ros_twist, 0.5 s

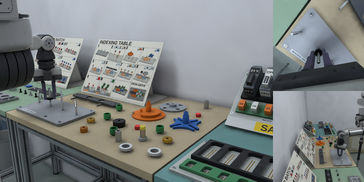R 586 381 58, 0 0 -100, 85 -52 0, 25. Base. Camera -24 -594 368, 75 61 -26, 63 -78 -2

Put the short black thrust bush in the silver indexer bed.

twist: {linear: {x: 0.000, y: 0.000, z: -0.057}, angular: {x: 0.00, y: 0.00, z: 0.00}}
gripper: {position: 0.035}
cmd_vel: {linear: {x: 0.000, y: 0.000}, angular: {z: 0.000}}
